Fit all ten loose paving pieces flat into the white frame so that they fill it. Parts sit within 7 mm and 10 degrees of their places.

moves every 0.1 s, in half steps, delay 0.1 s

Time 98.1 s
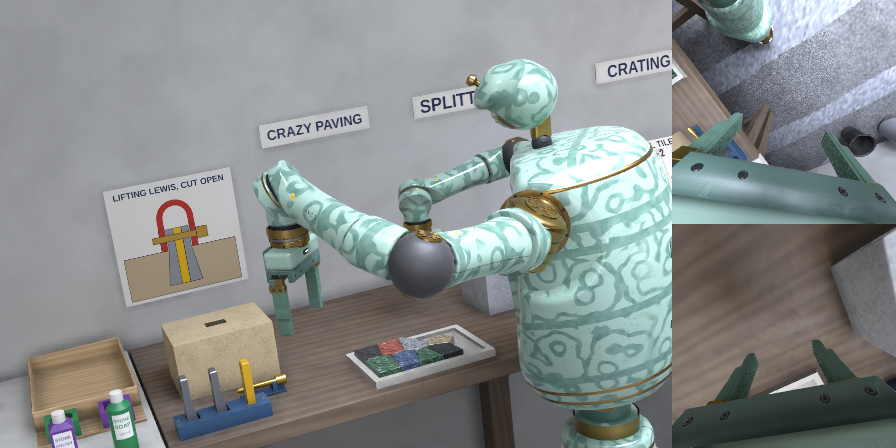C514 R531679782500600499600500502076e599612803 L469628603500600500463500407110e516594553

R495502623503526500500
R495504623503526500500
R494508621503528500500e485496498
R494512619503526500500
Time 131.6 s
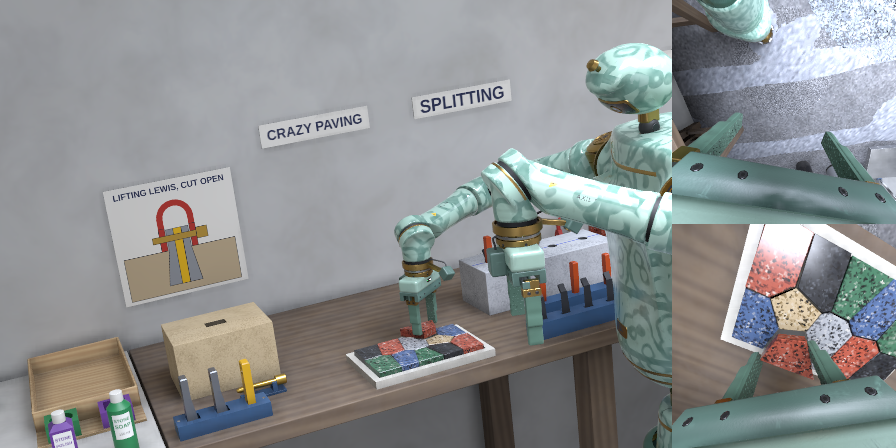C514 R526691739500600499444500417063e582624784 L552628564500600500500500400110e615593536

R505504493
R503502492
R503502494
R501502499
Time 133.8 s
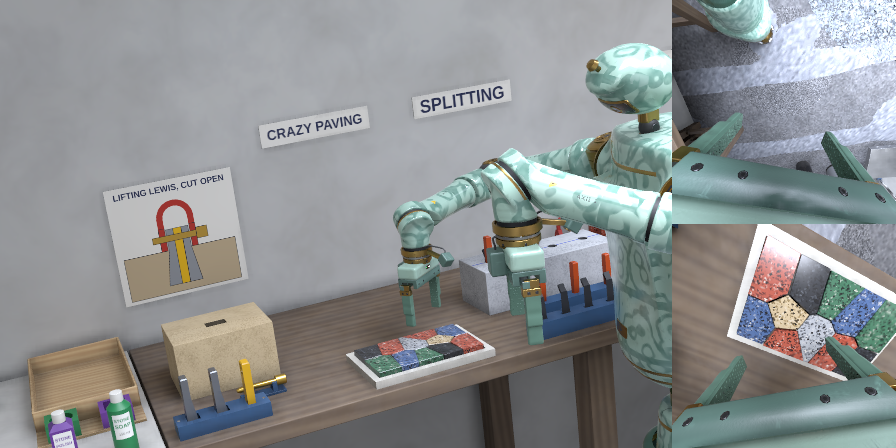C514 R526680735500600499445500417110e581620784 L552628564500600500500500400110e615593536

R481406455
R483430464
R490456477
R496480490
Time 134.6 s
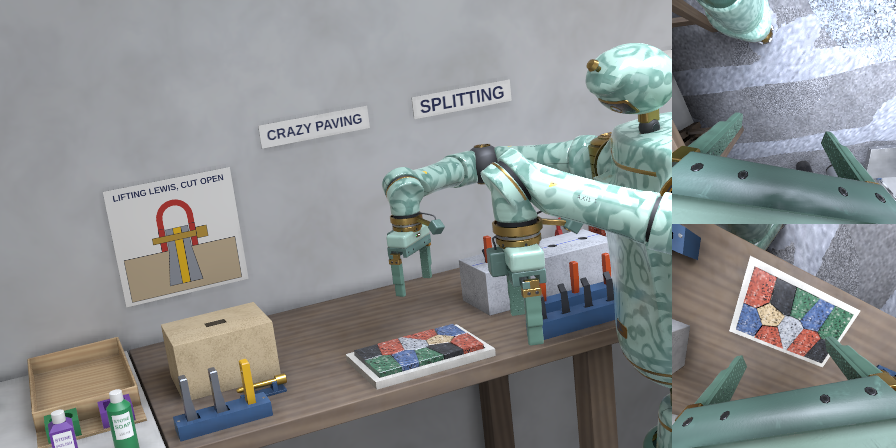C514 R523661726500600500445500417110e574609778 L552628564500600500500500400110e615593536

hold
hold
hold
hold
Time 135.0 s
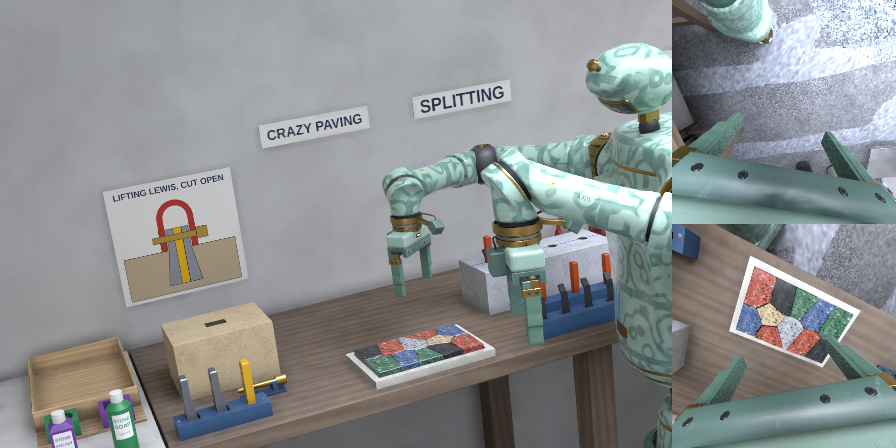C514 R523661726500600500445500417110e574609778 L552628564500600500500500400110e615593536

hold
hold
hold
hold
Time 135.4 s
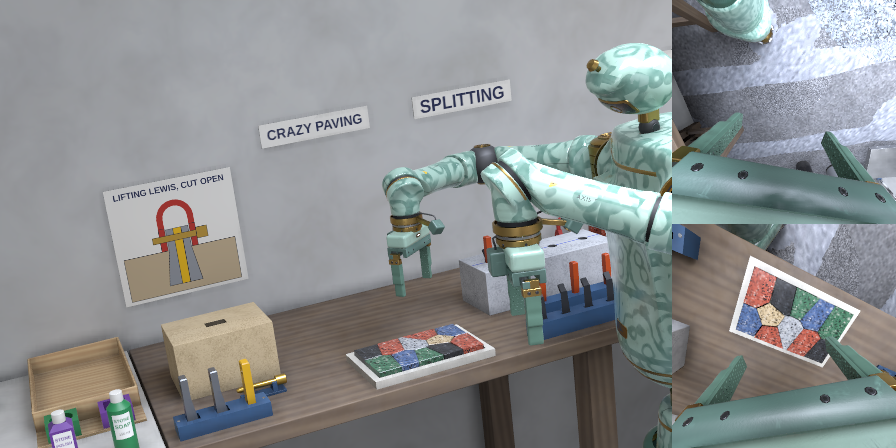C514 R523661726500600500445500417110e574609778 L552628564500600500500500400110e615593536

done
